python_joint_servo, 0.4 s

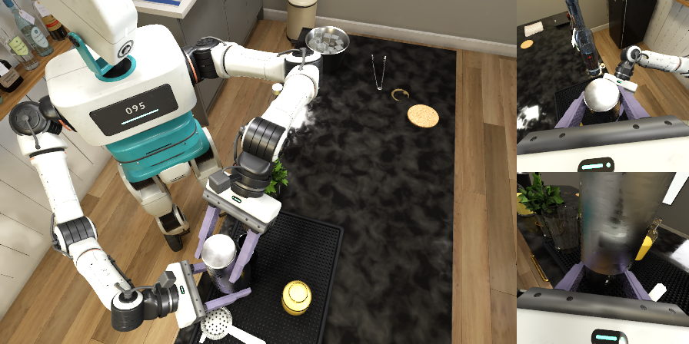R joints 56 8 -31 63 -97 79 -58, 590 58 51, 4 86 -50, 100 -5 0, 74. L joints 107 32 -83 79 -70 67 -11, 596 36 245, 34 -59 -73, -86 -51 0, 71. Torso joints 404. Camera 777 64 834, -47 19 -86, 45 89 -5
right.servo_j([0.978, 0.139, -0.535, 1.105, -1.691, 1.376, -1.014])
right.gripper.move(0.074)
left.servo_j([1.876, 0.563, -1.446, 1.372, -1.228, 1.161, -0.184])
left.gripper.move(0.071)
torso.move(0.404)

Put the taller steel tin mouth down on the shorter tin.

right.servo_j([0.979, 0.140, -0.536, 1.107, -1.690, 1.378, -1.009])
right.gripper.move(0.056)
left.servo_j([1.905, 0.549, -1.475, 1.353, -1.206, 1.175, -0.190])
left.gripper.move(0.088)
